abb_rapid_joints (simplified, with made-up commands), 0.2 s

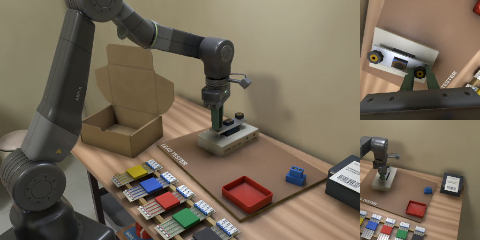R joints 18 37 74 0 69 64, 549 -229 98, -1 0 -100, -99 -13 1, 25. Torso joints 343. Camera -302 -662 573, 75 50 -43, 54 -84 -5
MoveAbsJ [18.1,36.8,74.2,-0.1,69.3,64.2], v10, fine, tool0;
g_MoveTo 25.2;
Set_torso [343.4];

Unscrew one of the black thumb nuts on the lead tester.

MoveAbsJ [18.3,36.9,74.1,0.3,69.2,36.4], v10, fine, tool0;
g_MoveTo 19.3;
